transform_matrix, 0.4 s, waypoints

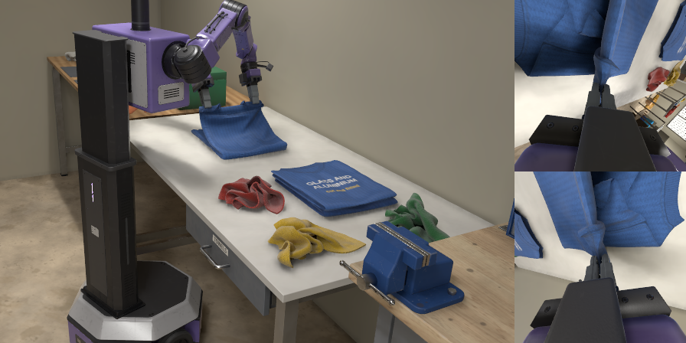R 528 -95 942, -14 -41 -90, 28 86 -43, 8. L 330 -28 941, -17 -52 -84, -26 -80 55, 7. Base. Camera -1136 -1652 1546, 69 63 -37, 69 -72 5
right matrix: -0.949 0.283 -0.141 0.528 0.316 0.857 -0.408 -0.095 0.005 -0.431 -0.902 0.942; gripper: 0.008
left matrix: 0.951 -0.258 -0.169 0.330 -0.308 -0.796 -0.521 -0.028 0.000 0.548 -0.837 0.941; gripper: 0.007
base: 0.000 0.000 0.000

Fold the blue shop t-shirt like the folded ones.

right matrix: -0.951 0.278 -0.139 0.541 0.311 0.856 -0.413 -0.057 0.004 -0.436 -0.900 0.888; gripper: 0.004
left matrix: 0.951 -0.241 -0.193 0.343 -0.309 -0.738 -0.600 0.011 0.002 0.630 -0.776 0.887
base: 0.000 0.000 0.001
